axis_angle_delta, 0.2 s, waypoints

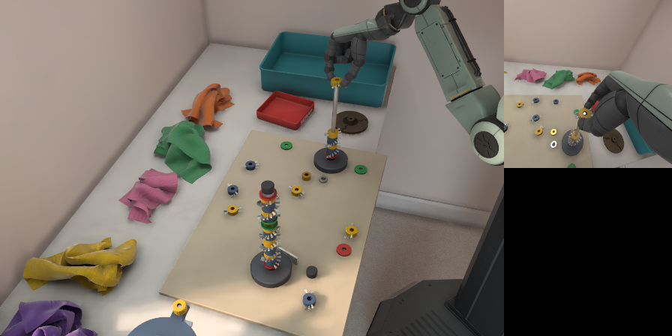R 198 -475 295, 35 6 -93, 21 -98 1, 14, tips 20 32 149, 21 75 150, 8 54 76, -14 51 68. Camera 879 333 960, -34 -65 -68, -86 50 -5

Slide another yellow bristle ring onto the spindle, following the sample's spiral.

position: 0.0 0.0 -2.3; rotation: -0.81 -0.07 -0.58 0.1; gripper: 0.1; thumb: 0.1 0.8 -0.2; index: 0.1 -0.7 -0.2; middle: 0.0 -0.1 0.0; ring: 0.0 0.0 0.0
